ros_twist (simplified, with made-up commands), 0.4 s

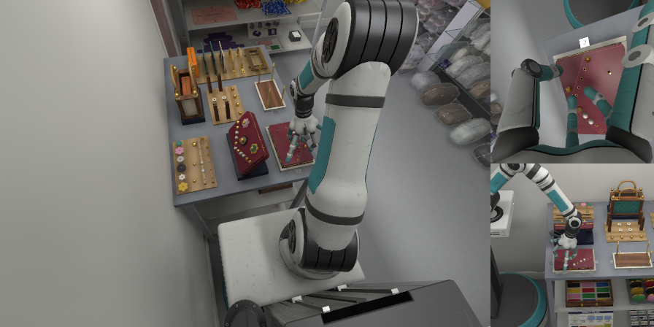R 458 -169 93, -27 -15 -95, 89 34 -31, 48, tips 0 -37 147, 113 -37 129, 17 24 147, -17 24 146, -111 -36 131. Base. Head -12 60. Camera 8 172 825, 49 -10 -87, -21 -98 0

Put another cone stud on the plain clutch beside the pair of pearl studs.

twist: {linear: {x: 0.009, y: -0.013, z: -0.002}, angular: {x: -0.05, y: 0.17, z: 0.06}}
gripper: {position: 0.033}
thumb: {thumb_x: 0.000, thumb_y: 0.008, thumb_z: 0.001}
index: {index_x: -0.002, index_y: 0.000, index_z: 0.000}
middle: {middle_x: 0.001, middle_y: -0.001, middle_z: 0.000}
ring: {ring_x: 0.000, ring_y: -0.001, ring_z: 0.001}
little: {little_x: 0.003, little_y: -0.001, little_z: 0.000}
cmd_vel: {linear: {x: 0.000, y: 0.000}, angular: {z: 0.000}}
head: {pan: 0.00, tilt: 0.00}
